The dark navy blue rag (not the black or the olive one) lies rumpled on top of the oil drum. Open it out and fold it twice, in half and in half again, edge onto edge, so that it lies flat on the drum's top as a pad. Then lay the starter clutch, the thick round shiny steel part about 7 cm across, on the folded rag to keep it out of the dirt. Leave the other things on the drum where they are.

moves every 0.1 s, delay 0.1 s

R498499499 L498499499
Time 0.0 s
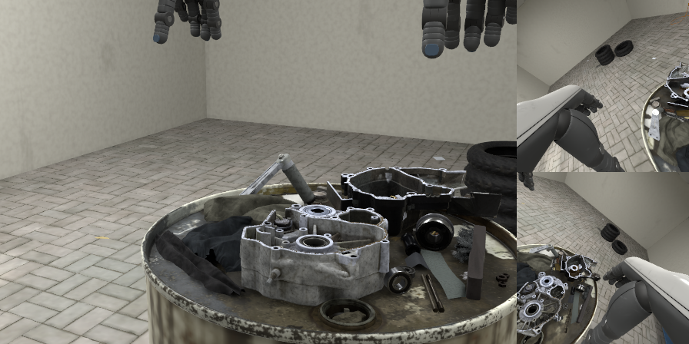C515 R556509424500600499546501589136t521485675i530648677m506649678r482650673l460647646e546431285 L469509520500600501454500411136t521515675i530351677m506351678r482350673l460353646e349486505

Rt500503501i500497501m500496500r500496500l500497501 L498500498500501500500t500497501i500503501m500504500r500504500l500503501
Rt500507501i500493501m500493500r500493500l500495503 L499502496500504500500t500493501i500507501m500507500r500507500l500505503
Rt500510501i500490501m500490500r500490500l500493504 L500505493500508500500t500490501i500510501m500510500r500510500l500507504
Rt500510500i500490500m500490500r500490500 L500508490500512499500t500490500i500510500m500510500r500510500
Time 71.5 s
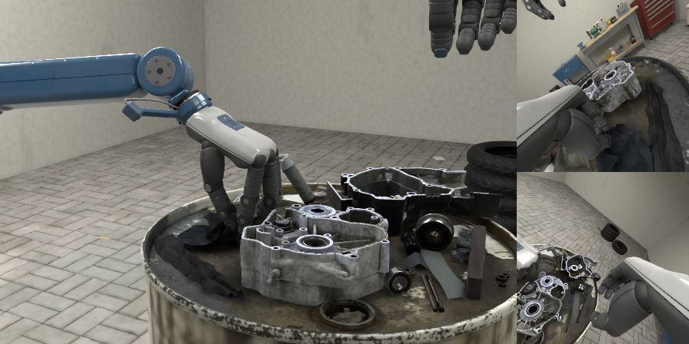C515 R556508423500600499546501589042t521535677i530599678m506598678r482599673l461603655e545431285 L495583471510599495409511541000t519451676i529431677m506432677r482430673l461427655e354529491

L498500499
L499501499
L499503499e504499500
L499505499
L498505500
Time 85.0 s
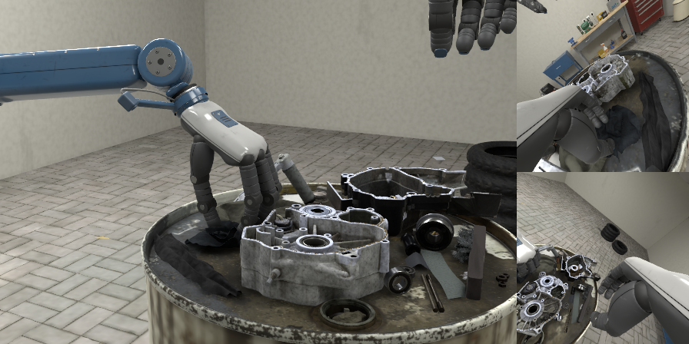C515 R556508423500600499546501589042t521535677i530599678m506598678r482599673l461603655e545431285 L489583478502600499411502546038t521463677i530404678m506404678r482403673l461400655e354526493

L498505499
L498505499
L498506500m499500500e503500499
L498507500
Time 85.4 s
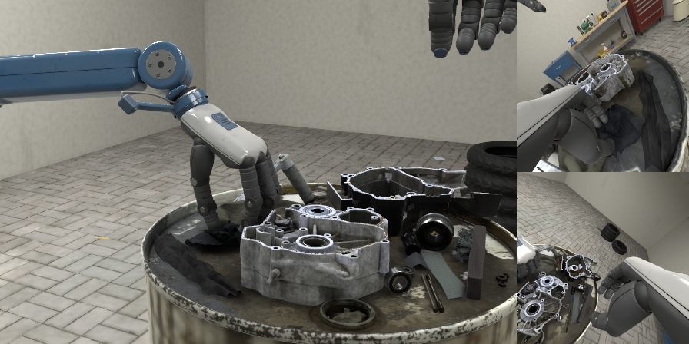C515 R556508423500600499546501589042t521535677i530599678m506598678r482599673l461603655e545431285 L489584478502600499411502546038t521463677i530404678m506403678r482403673l461400655e353527493

L498509500
L499499500500500500500m500500501
Lt499499500
Li500501500
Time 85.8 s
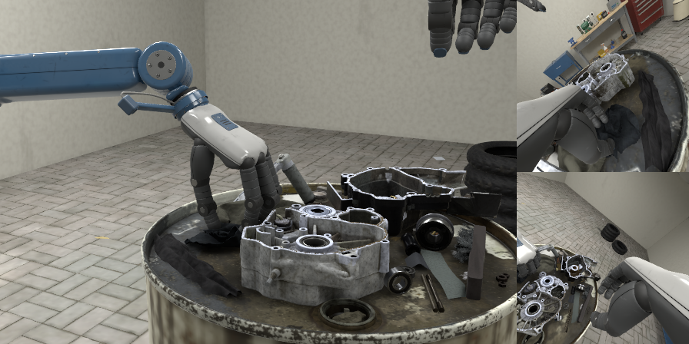C515 R556508423500600499546501589042t521535677i530599678m506598678r482599673l461603655e546431285 L489584478502600499411502546039t522464677i530404678m505404678r482403673l461400655e354526493

hold
Lm501500500
L498500499
hold
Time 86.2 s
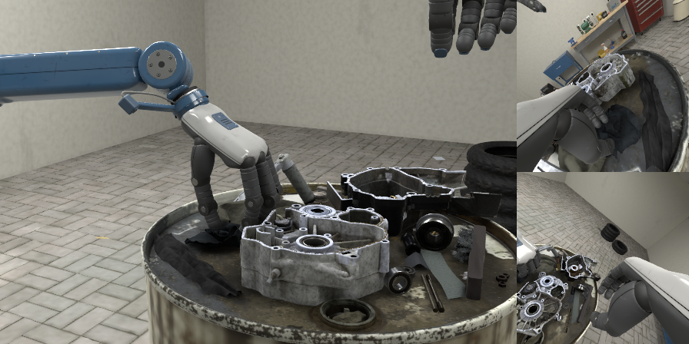C515 R556508423500600499546501589042t521535677i530599678m506598678r482599673l461603655e545431285 L489584478502600499411503546038t521463677i530404678m505404678r482403673l461400655e354526493

L498501499
L499502497m500500499
L500503495
L502503492499500500500
L503503491t501499500i500499500
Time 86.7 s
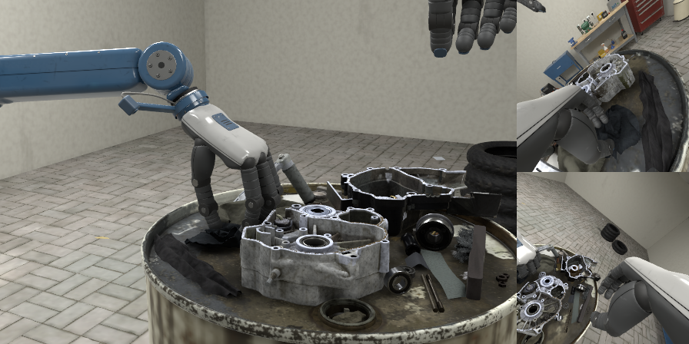C515 R556508423500600499546501589042t521535677i530599678m506598678r482599673l461603655e545431285 L490584477503600499411503545038t520464677i530405678m506404677r482403673l461400655e354527493

L504504490
L503503491
L502503493t502498501m499500501
Lt503498500i500498501
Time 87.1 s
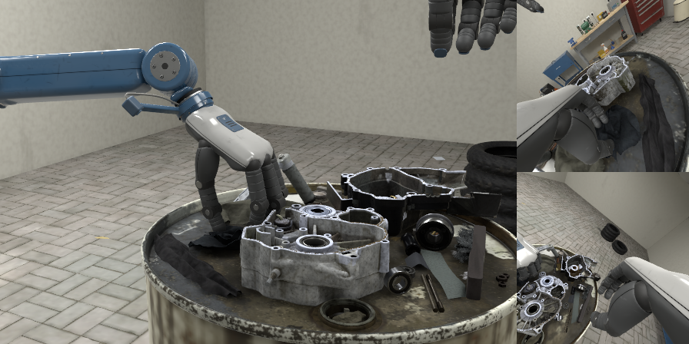C515 R556508423500600499546501589042t521535677i530599678m506598678r482599673l461603655e545431285 L492584474502600499411502545038t520464677i530405678m506404677r482403673l461400655e356527492

L499504497
L498504497499500499500
Lt502498500
Lm500499500
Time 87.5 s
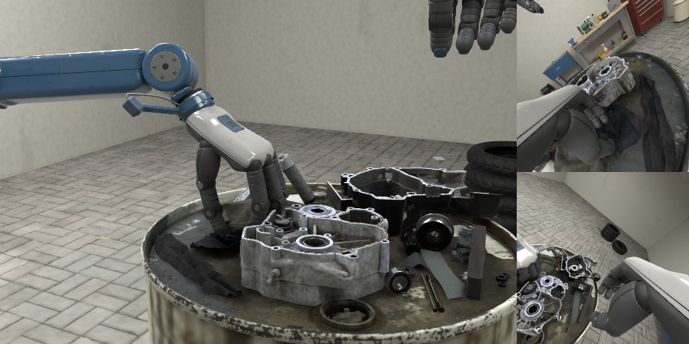C515 R556508423500600499546501589042t521535677i530599678m506598678r482599673l461603655e545431285 L492584473503600499411503545038t521463677i530404678m505404678r482403673l461400655e356527492

L499499499500500500500
L499498499i500499500
L499497498t502499500m501500500
L498490498499500499500
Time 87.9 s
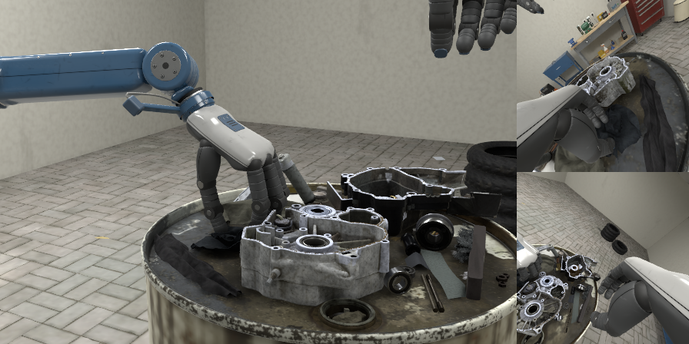C515 R556509423500600499546501589042t521535677i530599678m506598678r482599673l461603655e545431285 L492584473503600499411503545038t522462677i530403678m505403678r482403673l461400655e356527492

L498482499
L497476500t499500500i500501500
L496474501t498501500
L490473503500498500500
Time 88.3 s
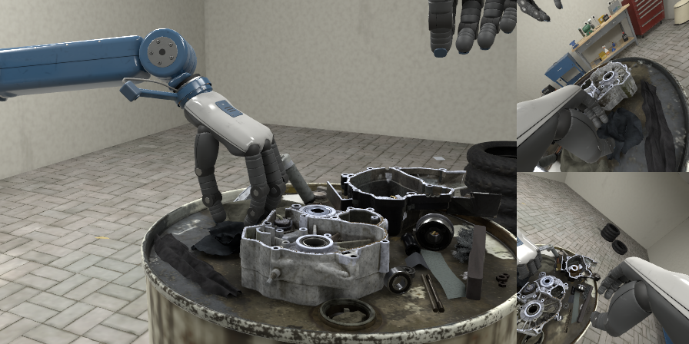C515 R556508423500600499546501589042t521535677i530599678m506598678r482599673l461603655e545431285 L492577473503600498411504545037t523462677i530403678m506403678r482403673l461400655e355525493

L482473506500497501500
L473473510500495501500
L468471513500493501500e473484510
L464471514500492502500e470482510
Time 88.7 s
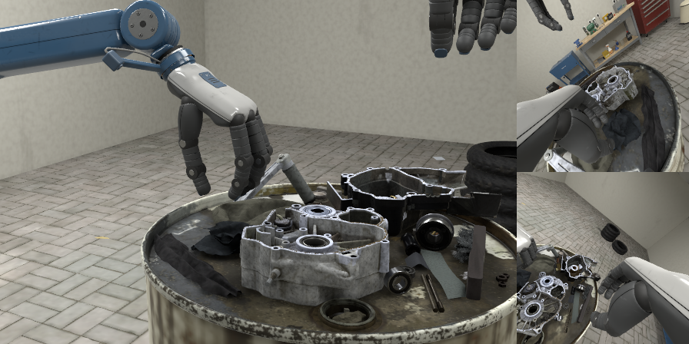C515 R556508423500600499546501589042t521535677i530599678m506598678r482599673l461603655e545431285 L482564477503600499408503539038t521463677i530404678m506403678r482403673l461400655e345519497

L463471513500492502500
L462475513500492502500
L461478514500492502500
L458483514500492502500
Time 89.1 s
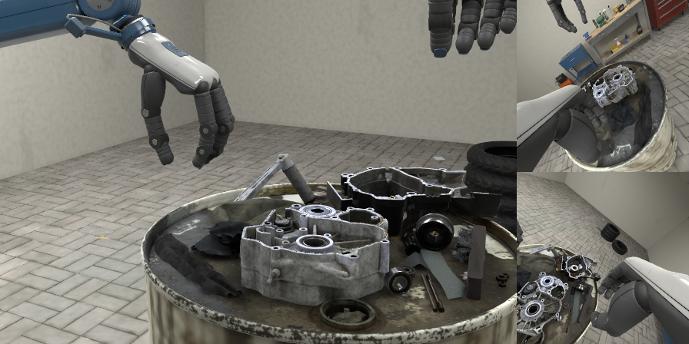C515 R556508423500600499546501589042t521535677i530599678m506598678r482599673l461603655e545431285 L469555482502600500404502529038t521463677i530404678m506403678r482403673l461400655e334514500

L456487515499491501500
L455489515499491501500
L454490516499491501500e457490496
L455490515500491501500e457488495
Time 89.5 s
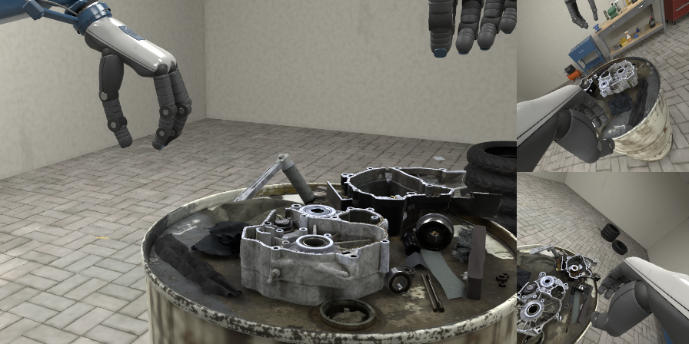C515 R556508423500600499546501589042t521535677i530599678m506598678r482599673l461603655e546431285 L451549488501600500401501516038t521463677i530404678m506403678r482403673l461400655e316511499

L455489516500490501500e457487493
L455489515500490501500
L455489515499491501500
L457491514499491501500
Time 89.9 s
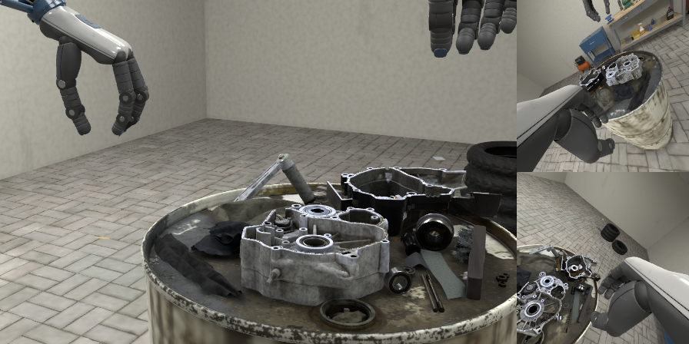C515 R556508423500600499546501589042t521535677i530599678m506598678r482599673l461603655e546431285 L432545494501600500400501502038t521463677i530404678m506403678r482403673l461400655e296505496

L460491514500492501500
L468493511500494501500
L478494507499496501500
L488497503499497501500
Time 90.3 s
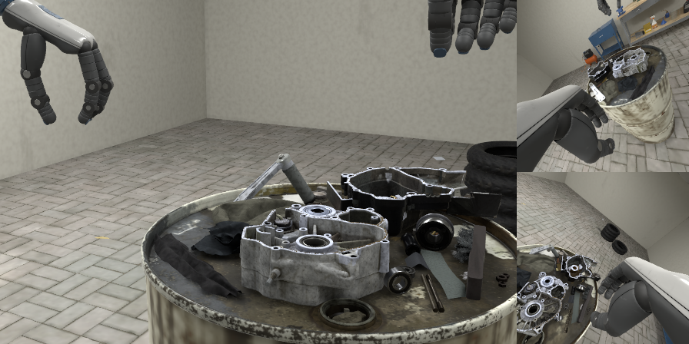C515 R556508423500600499546501589042t521535677i530599678m506598678r482599673l461603655e546432285 L418542500501600500400501492038t521463677i530404678m506403678r482403673l461400655e280501490

L496499501500499501500
hold
hold
hold
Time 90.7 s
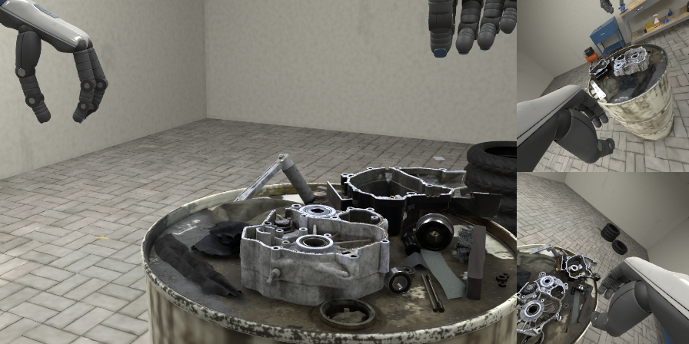C515 R556508423500600499546501589042t521535677i530599678m506598678r482599673l461603655e546431285 L416542500500600499400500490038t521463677i530404678m506403678r482403673l461400655e278500489

Rt500495501i501506502m500503501r500499500
Rt500481503i501518503m500514502r500486493l502493499
Rt500468502i503535502m501532502r502467470l507469486
Rt500459498i503536499m503541500r503460442l510454459
Rt500469496i502529496m503533498r502477437l506464438
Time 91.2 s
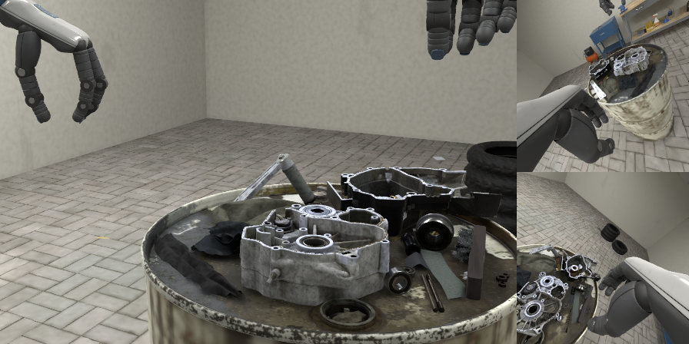C515 R556508423500600499546501589081t521515680i531620682m506615680r484580661l464589651e546431285 L416542500500600499400500490038t521463677i530404678m506403678r482403673l461400655e278500489

Rm502518497r501493462l501487449
Rr501501483l500501476
Rr500501493l500502494
Rt500499500m500501500l501501498
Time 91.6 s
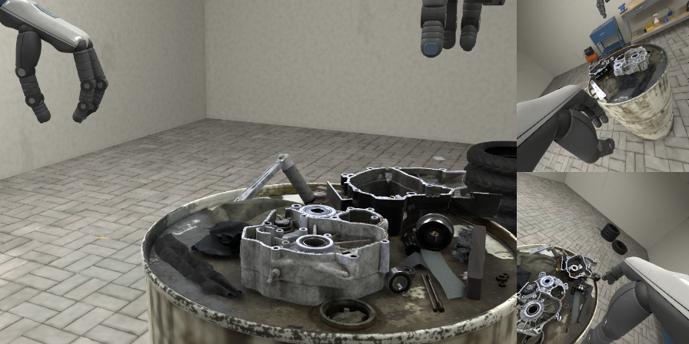C515 R556508423500600499546501589136t521485675i533646678m509648678r486556599l469555587e546431285 L416542500500600499400500490038t521463677i530404678m506403678r482403673l461400655e278500489

R499499499t500506501i501499500m500497500r500500498
R500501501t500510501i501495500m500494500
R501503503t500513501i500493500m500491500
R502505506t500511501i500495499m500490501
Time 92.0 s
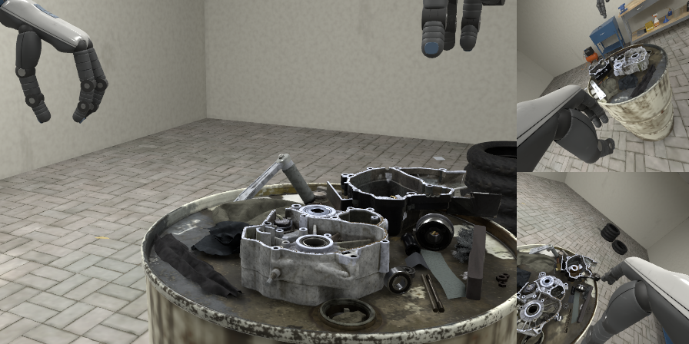C515 R556509424500600499546501589133t521489676i533640680m509646678r486557594l470556585e546431285 L416542500500600499400500490038t521463677i530404678m506403678r482403673l461400655e279500489

R503506507i500496498m500489500
R501504505i500495499m500489500
Rt500501498i500493500m500489500
Rt500504499i500491500m500490500
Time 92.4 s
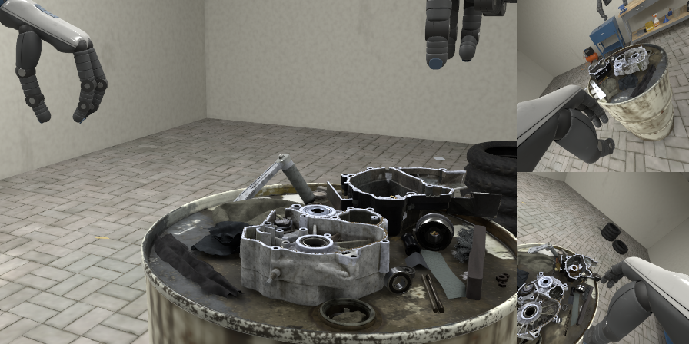C515 R557512426500600498546502589110t521501677i533633678m509632678r486557594l470555585e547431289 L416542500500600499400500490038t521463677i530404678m506403678r482403673l461400655e279500489

Rt500508500i500490500m500490500
Rt500510500i500490500m500490500
R499499499t500511500i500490500m500489500
Rt500510500i500490500m500489500
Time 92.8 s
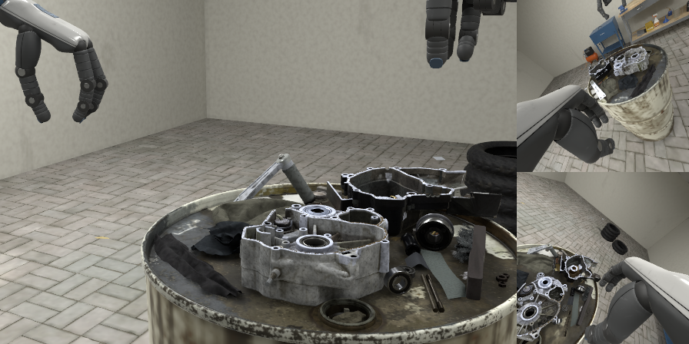C515 R557511426500600499546501589086t521511677i533619678m509616678r486557594l470555585e547431289 L416542500500600499400500490038t521463677i530404678m506403678r482403673l461400655e279500489

Rt500510500i500489500m500489500
R501499498t500510500i500489500m500490500
R503500497501501500500t500510500i500489500m500495500
R506501496t500510500i500494500m500495500
